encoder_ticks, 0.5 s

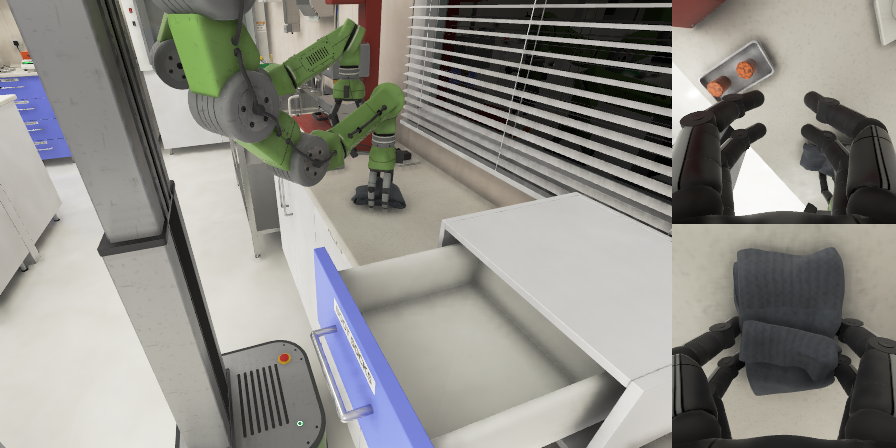R joints -32 7 26 72 131 133 105, 459 42 915, 0 0 -100, 52 85 0, 69, tips 19 -43 146, 18 42 146, -18 40 146, -18 -41 146. L joints 11 -29 86 57 117 151 -104, 448 271 1040, 0 0 -100, 86 -50 0, 36, tips 19 26 147, 18 -26 146, -18 -26 147, -18 26 147. Torso joints 824. Base. Camera 76 -756 1367, 26 81 -52, 95 -31 -2
1681,2127,2345,2867,3541,3559,3242,69,19,-43,146,18,42,146,-18,40,146,-18,-41,146,2175,1721,3024,2695,3385,3764,865,36,19,26,147,18,-26,146,-18,-26,147,-18,26,147,824,0,0,2048

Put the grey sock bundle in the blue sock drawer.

1681,2127,2344,2865,3542,3558,3243,0,19,-9,139,18,-7,133,-18,-8,133,-18,8,133,2175,1720,3025,2695,3384,3765,865,36,19,26,147,18,-26,146,-18,-26,147,-18,27,147,824,0,0,2048
